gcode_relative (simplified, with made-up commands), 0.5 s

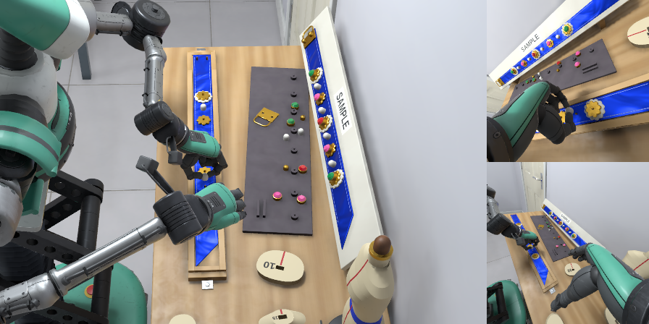R 391 -242 277, -21 37 -91, 80 60 6, 96, tips 15 -12 123, 21 106 124, 4 106 125, -13 107 122, -28 104 102. L 401 65 48, 0 0 -100, -97 -26 0, 3, tips 18 -33 107, 19 -58 109, 7 -45 63, -10 -43 56, -22 -41 51. Base. Camera 394 -1116 1305, 6 70 -71, 100 -6 2

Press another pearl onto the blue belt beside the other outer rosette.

T2 G91 G1 X0.7 Y0.8 Z-14.4 A0.0 B0.0 C0.0 S0.0
